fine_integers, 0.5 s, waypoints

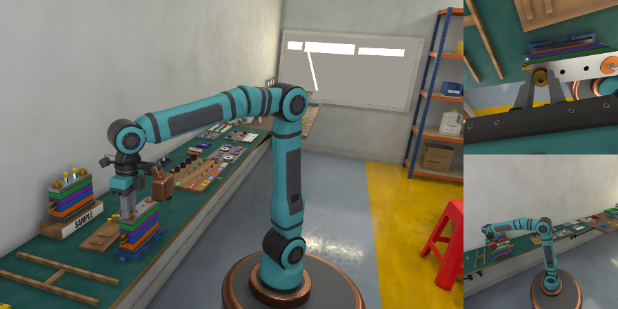R 615 280 938, 0 0 -100, -33 -94 0, 23. Base. Camera 435 1218 1442, -11 -94 -32, -99 9 6
61506,28050,93806,30969,-5253,38,2325,0,0,0

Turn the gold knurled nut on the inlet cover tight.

61518,28059,93764,22819,-21545,25,0,-10,-13,0
